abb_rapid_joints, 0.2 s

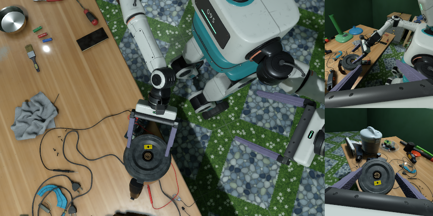R joints 99 -8 -97 81 -124 47 57, 512 278 294, 52 61 -60, 78 -63 4, 124. L joints 83 124 -39 115 -22 93 -31, 221 339 499, 39 -67 -63, -79 -59 13, 128. Torso joints 321. Camera 488 330 1132, -10 -18 -98, -90 44 0
T_ROB_R: MoveAbsJ [98.7,-8.3,-96.5,81.4,-124.2,47.1,56.7], vmax, fine, tool0;
T_ROB_R: g_MoveTo 124.2;
T_ROB_L: MoveAbsJ [83.1,124.4,-38.5,115.4,-21.7,93.3,-31.5], vmax, fine, tool0;
T_ROB_L: g_MoveTo 128.0;
Set_torso [321.0];

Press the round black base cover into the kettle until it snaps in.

T_ROB_R: MoveAbsJ [101.5,-2.4,-94.1,90.2,-120.8,51.4,58.0], vmax, fine, tool0;
T_ROB_R: g_MoveTo 128.0;
